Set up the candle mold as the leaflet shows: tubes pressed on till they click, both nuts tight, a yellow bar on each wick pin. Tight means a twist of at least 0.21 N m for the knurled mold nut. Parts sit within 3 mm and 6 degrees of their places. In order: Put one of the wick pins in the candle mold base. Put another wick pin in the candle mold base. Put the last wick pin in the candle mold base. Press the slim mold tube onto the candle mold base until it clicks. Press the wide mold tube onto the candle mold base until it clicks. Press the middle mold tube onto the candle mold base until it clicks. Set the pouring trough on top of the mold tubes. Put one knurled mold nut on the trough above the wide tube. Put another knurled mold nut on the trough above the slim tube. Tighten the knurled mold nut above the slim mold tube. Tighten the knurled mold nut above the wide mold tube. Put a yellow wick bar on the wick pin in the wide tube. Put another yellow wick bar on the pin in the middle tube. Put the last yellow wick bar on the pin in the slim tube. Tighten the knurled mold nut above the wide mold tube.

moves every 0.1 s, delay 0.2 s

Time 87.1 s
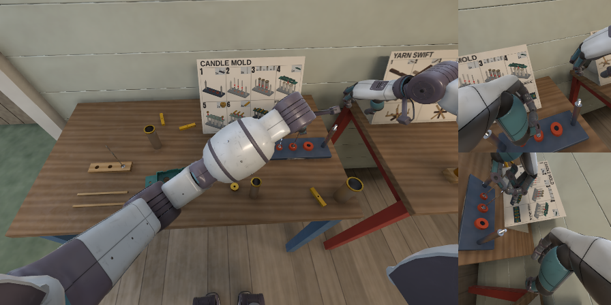C555 R619632389531588535425500566045t521525653i530590655m506591654e667562253 L565640372540591505506503400000t525453633i528433635m509444579e448635294 E497555

Lt500501500i500499500
Lt500501500i500499500
Lt500503500i500497500
Lt500507500i499492500m500501504
Lm500500507
Lt500503500m500500507
Lm500500507
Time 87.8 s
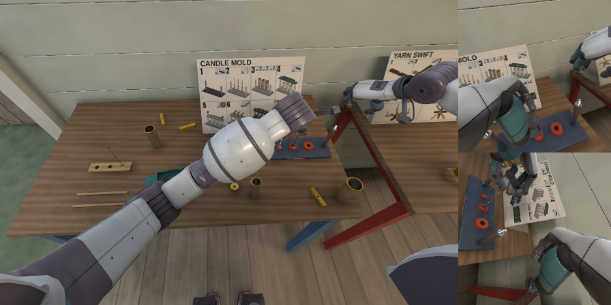C555 R619632389531588535425500566045t521525653i530590655m506591654e667562253 L565640372540591505506503400000t524456633i528430636m509444579e448635294 E497555

Lm500501506
Lm500501506
hold
hold
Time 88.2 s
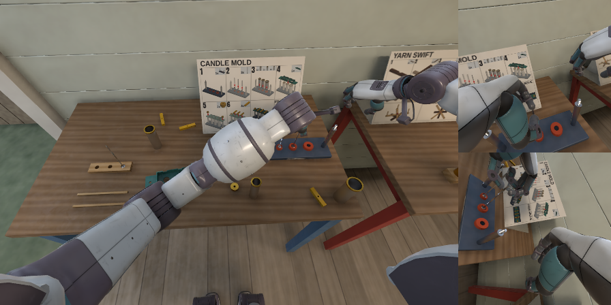C555 R619632389531588535425500566045t521525653i530590655m506591654e667562253 L565640372540591505506503400006t524460633i527423636m509445589e448635294 E497555

Le494495507
Le486486517
Le481479524
Le481476525
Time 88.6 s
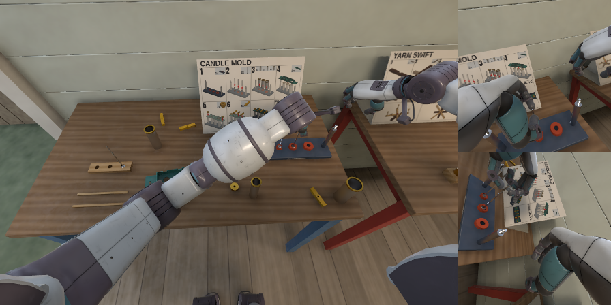C555 R619632389531588535425500566045t521525653i530590655m506591654e667562253 L565640371540591505506503400005t524460633i527423636m509446593e447634295 E497555

Le482475524
Le484474524
Le485472524
Le486472523
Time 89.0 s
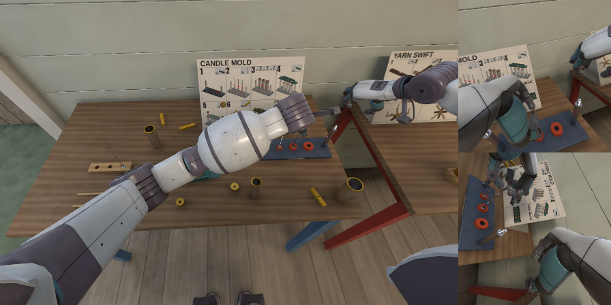C555 R619632389531588535425500566045t521525653i530590655m506591654e667562252 L565640372540592505506503400005t524460633i527423636m509446593e439625305 E497555

Le487470522
Le489469521
Le492474517
hold
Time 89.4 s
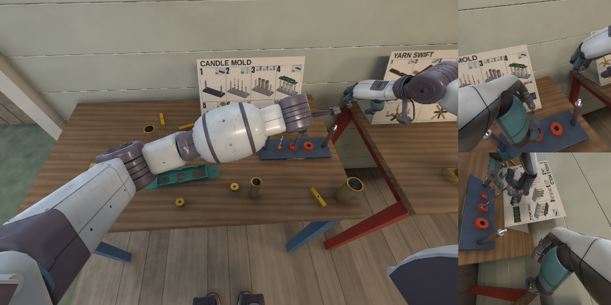C555 R619632389531588535425500566045t521525653i530590655m506591654e667562252 L565640371540591506506504400005t524460633i527423636m509446593e433613315 E497555

hold
hold
L500497500
L500488500t500501500i500499500
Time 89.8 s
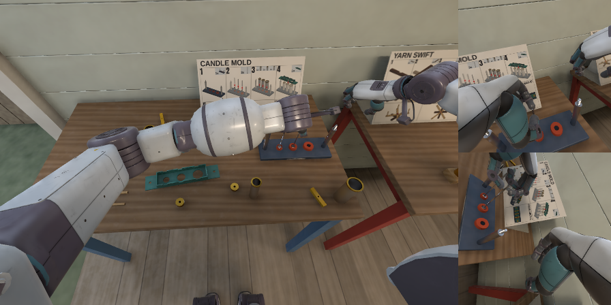C555 R619633389531588535425500566045t521525653i530590655m506591654e667562252 L565640371540591505506503400005t524460633i527423636m509446593e431606319 E497555

L498477499e499489506
L487472498500497500500e491487506
L473473497500494500500e482491502
L459482494500491500500e472498496
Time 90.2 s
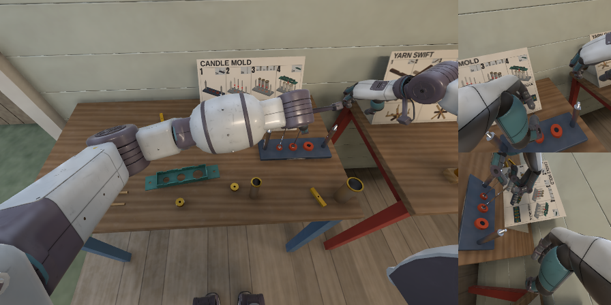C555 R619632389531588535425500566045t521525653i530590655m506591654e667562252 L565635371540591505506503400006t524461633i527423636m509446593e431604320 E497555

L450489493500489500500e466500492
L447493493500489501500e464502489
L447493493500489501500e464502488
L448495493500488501500e465501487
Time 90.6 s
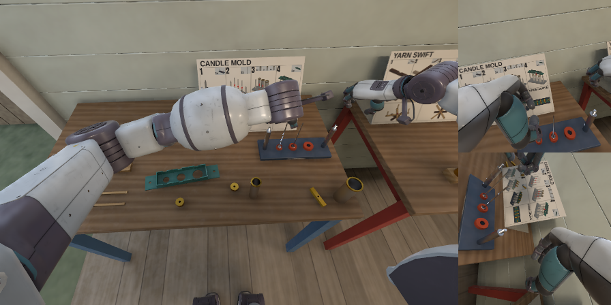C555 R619632389531588535425500566045t521525653i530590655m506591654e667562253 L549626369540591511518504402006t524461633i527422636m509446593e419602319 E497555

L448495493500488501500e465500486
L447495493500488501500e465499484
L447497492499488501500e465499483
L447498492499488501500e466499482
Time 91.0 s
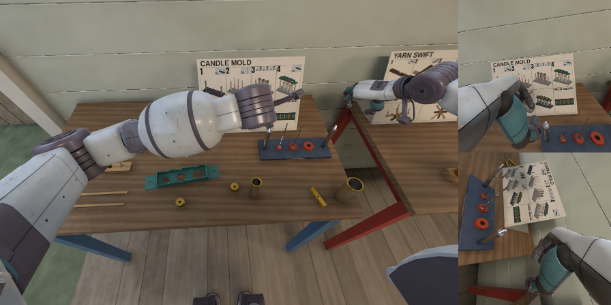C555 R619632389531588535425500566045t521525653i530590655m506591654e667562252 L526623367537591518534504406007t524461633i527422636m509446593e404603313 E497555

L447498493500488501500e466498481
L447499493500488501500e465497479
L447500493500488501500e466496477
L447500493500488501500e466495476
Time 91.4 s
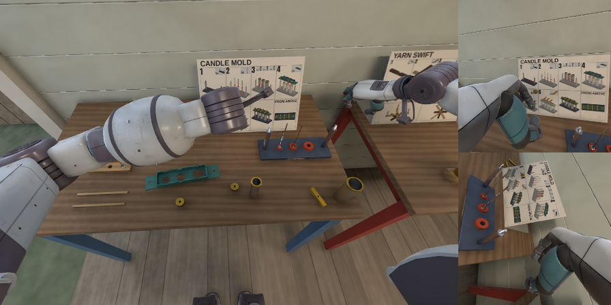C555 R619632389531588535425500566045t521525653i530590655m506591654e667562253 L503621364534591524550504414007t524461633i527422636m509446593e389602305 E497555

L447501493500488501500e467494475
L447502493500488501500e467494474
L447501493500489501500e468492473
L447502493500489501500e469491472
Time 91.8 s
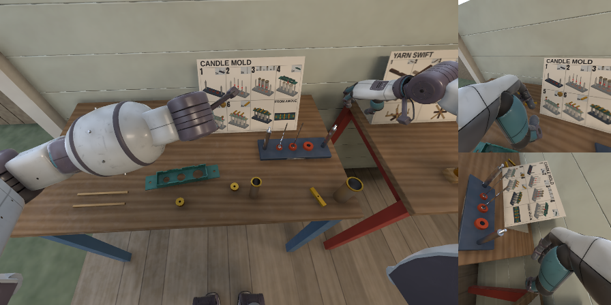C555 R619633389531588535425500566045t521525653i530590655m506591654e667562253 L480621361529591530565505424007t524461633i527422636m509446593e374600294 E497555

L447502493500488501500e470489471
L448504493500488501500e472488470
L449506493500488501500e473487469
L449509493500488501500e475487469
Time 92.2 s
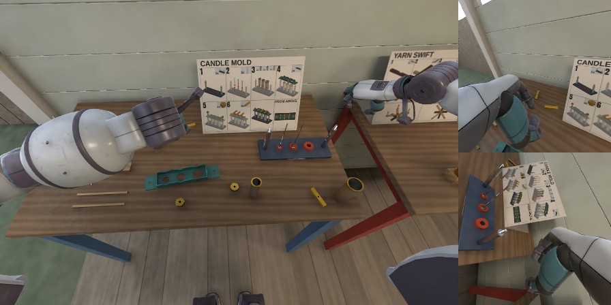C555 R619632389531588535425500566045t521525653i530590655m506591654e667562252 L457622358523591535577505436007t524461633i527422636m509446593e360596281 E497555

L449510493500488501500e476487469
L450512493500488501500e478486470
L450513494500488501500e480486470
L450514494500488501500e481485471
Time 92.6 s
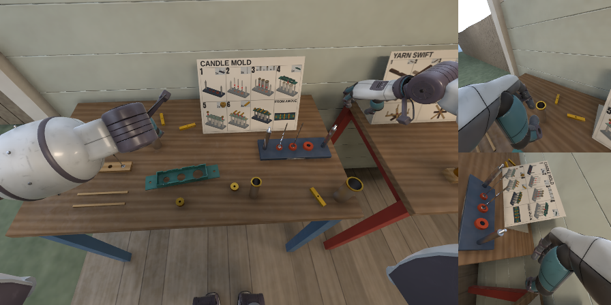C555 R619633389531588535425500566045t521525653i530590655m506591654e667562253 L437625356517591538585506448007t524461633i527422636m509446593e348590268 E497555

L451515493500489501500
L453515493500489500500
L455512495500489500500
L464510496500492501500
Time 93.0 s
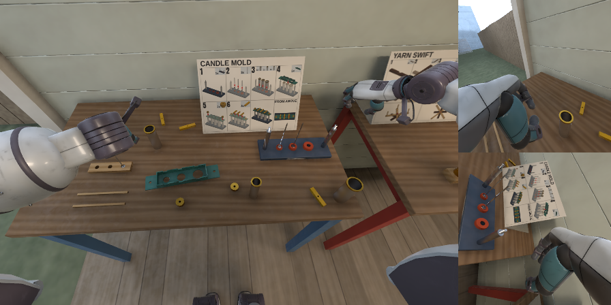C555 R619633389531588535425500566045t521525653i530590655m506591654e667562253 L412632352508591540594507466007t524461633i527422636m509446593e340584254 E497555

L474508496500494501500
L487503498
hold
L500500500
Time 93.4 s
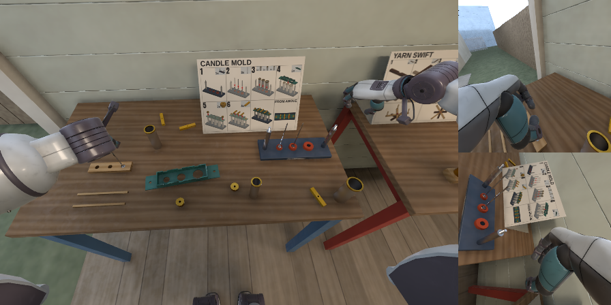C555 R619632389531588535425500566045t521525653i530590655m506591654e667562253 L396636350503591541597507478007t524461633i527422636m509446593e336579246 E497555

hold
L500502500t500498500i500502500
L500508499i500502499e501500502
L501516498t500496499i500504498m500500498
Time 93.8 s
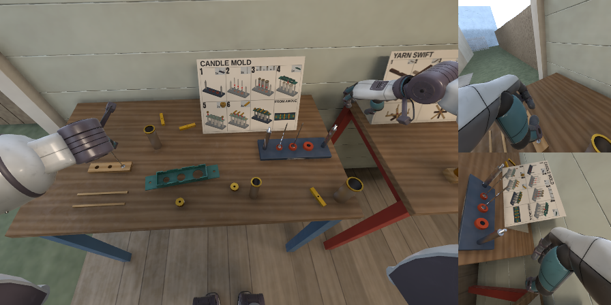C555 R619633389531588535425500566045t521525653i530590655m506591654e667562253 L394637350502591541598507479007t524461633i527422636m509446593e335578246 E497555

L500519498500499500500t500498500i500502500m500500501
L500517499t500499500i500501500m499500500
L500510500i500500501m500500501
Li500501500
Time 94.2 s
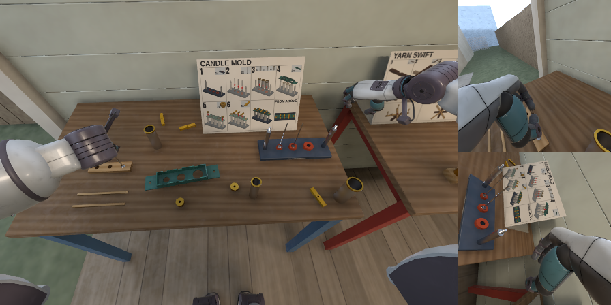C555 R619632389531588535425500566045t521525653i530590655m506591654e667562253 L395642349502591541598507480002t524458633i527426635m509446592e336580246 E497555

Li500500501
Li500499500
Lt499499500i500502500
Lt500495500i501505500
hold
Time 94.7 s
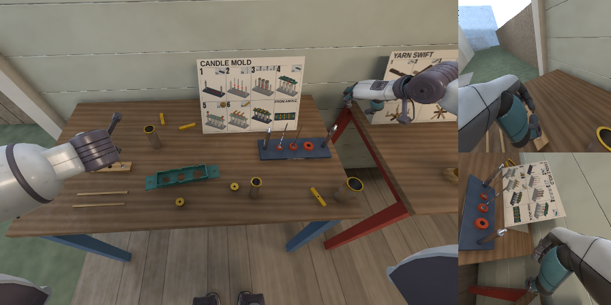C555 R619632389531588535425500566045t521525653i530590655m506591654e667562253 L395645349502591541598507480002t525458633i527425636m509446593e336581246 E497555

Lt500496500i501505500
Lt499497500i500505500
Lt500501500i500502500
Lt500500499i500501498m500500499
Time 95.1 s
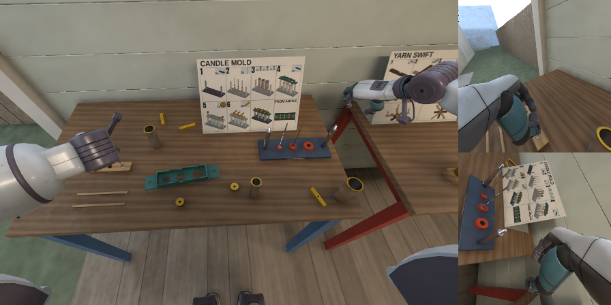C555 R619632389531588535425500566045t521525653i530590655m506591654e667562253 L395645349502591541598507480000t524453633i528431636m509446593e336581246 E497555

Lt501497498i501503497m500500497
Lt501495497i501504497m500501496
Lm500500496
Lm500500496
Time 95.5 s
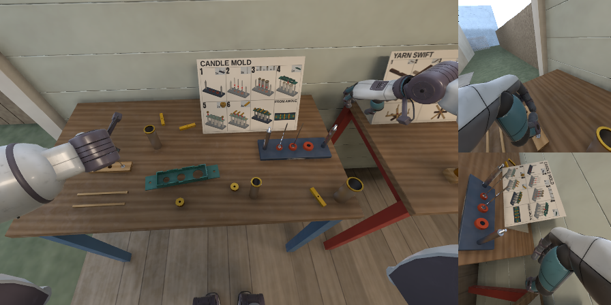C555 R619632389531588535425500566045t521525653i530590655m506591654e667562253 L395645349502591541598507480000t524453633i528433635m509446591e336581246 E497555

Lm500500496
Lm500500496
L500498500m500500496
L500490500
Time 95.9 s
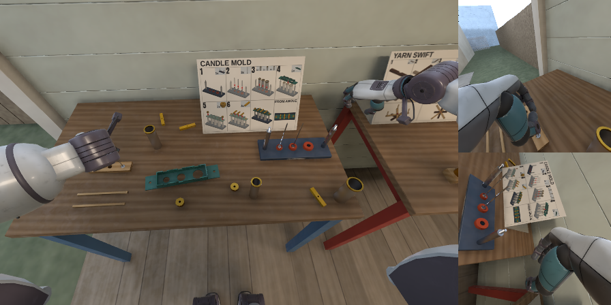C555 R619632389531588535425500566045t521525653i530590655m506591654e667562253 L395645349502591541598507480000t524453632i528433635m509446585e336581246 E497555

L500482500m500500496
L501479500
L500482500
L500489500m500498498
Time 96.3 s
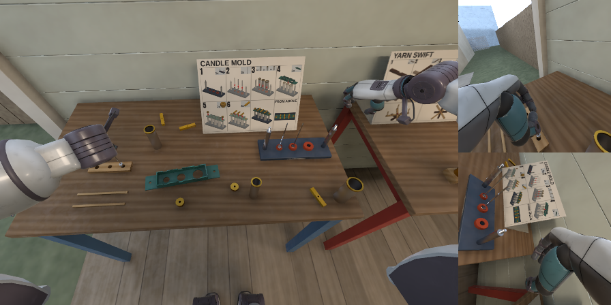C555 R619632389531588535425500566045t521525653i530590655m506591654e667562252 L395641349502591541598507480000t524453632i528433635m509446582e336580246 E497555

L500496500
hold
hold
L512500498500502500500
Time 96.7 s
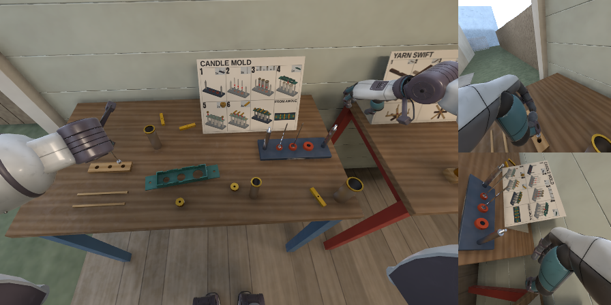C555 R619633389531588535425500566045t521525653i530590655m506591654e667562253 L395636349502591541598507480000t524453632i528433635m509444578e335578246 E497555

L525499495500504500500e505508510
L538499493500506500500e509513515
L546499492500508500500e513520518
L550498492500508500500e516524521
